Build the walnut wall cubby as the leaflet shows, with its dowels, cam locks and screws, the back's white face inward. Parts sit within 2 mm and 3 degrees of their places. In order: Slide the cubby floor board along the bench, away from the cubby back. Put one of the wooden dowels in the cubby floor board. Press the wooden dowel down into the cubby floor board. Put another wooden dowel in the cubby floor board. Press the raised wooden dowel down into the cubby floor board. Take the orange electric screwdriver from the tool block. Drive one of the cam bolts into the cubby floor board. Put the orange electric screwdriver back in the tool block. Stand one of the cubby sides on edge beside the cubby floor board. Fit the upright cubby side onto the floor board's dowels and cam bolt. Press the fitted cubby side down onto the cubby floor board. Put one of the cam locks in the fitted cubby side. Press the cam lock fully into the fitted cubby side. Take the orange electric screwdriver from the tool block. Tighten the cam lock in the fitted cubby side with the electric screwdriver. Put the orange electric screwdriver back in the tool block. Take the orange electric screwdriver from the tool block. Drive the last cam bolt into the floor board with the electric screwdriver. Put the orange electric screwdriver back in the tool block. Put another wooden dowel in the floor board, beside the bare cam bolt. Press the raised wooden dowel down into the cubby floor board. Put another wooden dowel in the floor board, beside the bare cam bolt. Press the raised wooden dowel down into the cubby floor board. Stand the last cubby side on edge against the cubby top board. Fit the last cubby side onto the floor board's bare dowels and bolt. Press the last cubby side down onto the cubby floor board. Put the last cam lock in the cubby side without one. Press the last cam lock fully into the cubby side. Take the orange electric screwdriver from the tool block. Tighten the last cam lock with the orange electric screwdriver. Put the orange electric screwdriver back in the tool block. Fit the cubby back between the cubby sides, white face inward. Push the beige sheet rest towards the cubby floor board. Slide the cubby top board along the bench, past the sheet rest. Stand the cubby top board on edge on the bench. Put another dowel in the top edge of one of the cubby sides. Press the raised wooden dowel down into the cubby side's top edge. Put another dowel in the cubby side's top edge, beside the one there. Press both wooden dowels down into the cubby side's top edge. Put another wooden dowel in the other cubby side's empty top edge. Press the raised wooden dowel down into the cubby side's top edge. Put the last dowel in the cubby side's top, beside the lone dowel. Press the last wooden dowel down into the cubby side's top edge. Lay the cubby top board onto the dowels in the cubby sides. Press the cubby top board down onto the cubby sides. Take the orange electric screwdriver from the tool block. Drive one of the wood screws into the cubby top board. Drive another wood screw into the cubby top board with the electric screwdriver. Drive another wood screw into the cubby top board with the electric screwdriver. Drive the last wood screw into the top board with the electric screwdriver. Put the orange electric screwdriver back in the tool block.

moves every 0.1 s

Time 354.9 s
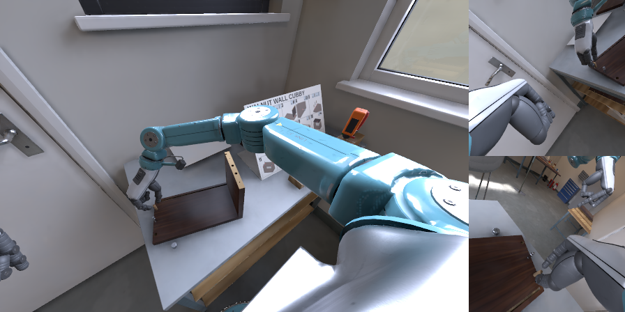C543 R434615317502600501435502424007t515531625i516562625m506544574e515553331 L398589268500600500538500408000t521456580i518454624m506457574e381556179 E463543

R505493507e505493503
R507497508
R506499507
hold
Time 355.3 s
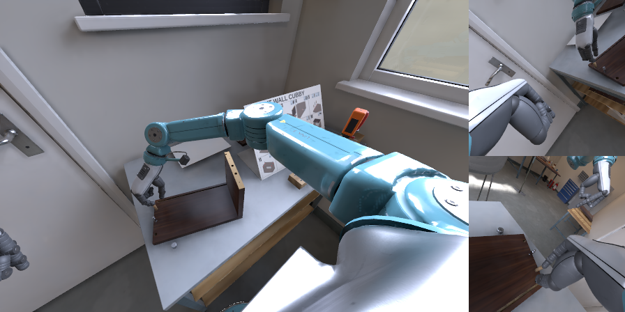C543 R436614319502600501435502424007t515531625i516562625m506544574e517551332 L398589268500600500538500408000t521456580i518454624m506457574e381556179 E463543

hold
hold
R500503500
R500507500
R500509500
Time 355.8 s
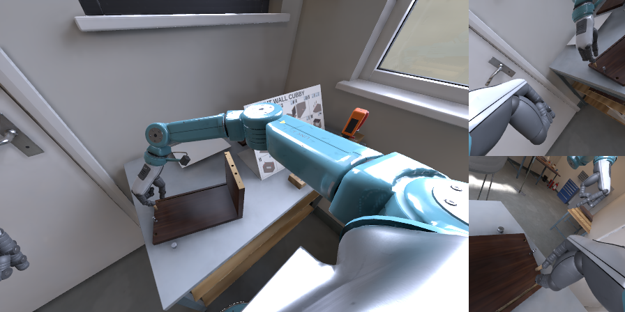C543 R436614319502600500435502424007t515531625i516562625m506544574e517552332 L398589268500600500538500408000t521456580i518454624m506457574e381556179 E463543

R500510500500500500500
R501512501
R501514501i499502501
R501515501i499503501
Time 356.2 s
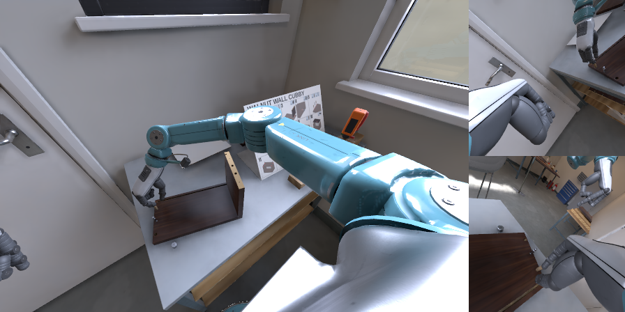C543 R435616319501600500435500424006t515531625i516560624m506544574e517554332 L398589269500600500538500408000t521456580i518454624m506457574e381556179 E463543

R502515502
R502515503i499506502
Ri498507502
R503514503
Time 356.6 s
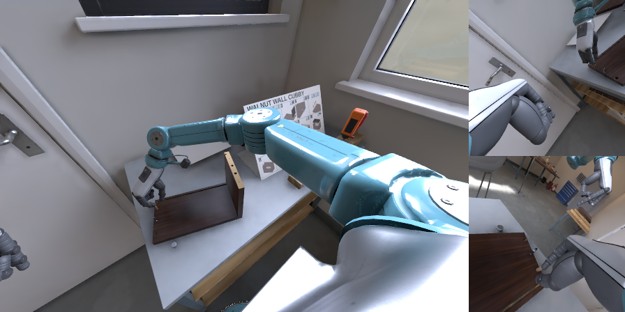C543 R435617319501600499435500424005t515531625i516558624m506544574e516555332 L398589269500600500538500408000t521456580i518454624m506457574e381556179 E463543

Ri498508503
Ri498509503
Ri498510503
Ri498511503
hold
Ri498512503
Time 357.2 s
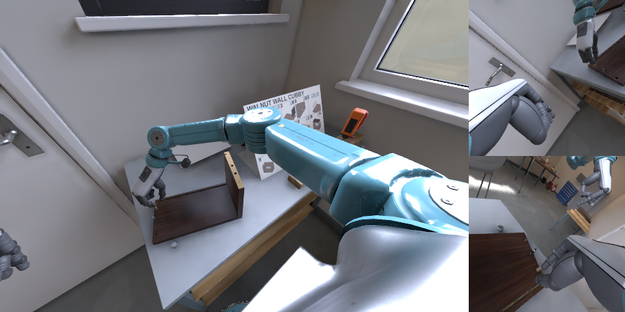C543 R435616319501600499435500424005t515531625i516559625m506544574e516554332 L398589269500600500538500408000t521456580i518454624m506457574e381556179 E463543

hold
Ri497513502
Ri497514502
hold
R501513502i497515502
R501505502
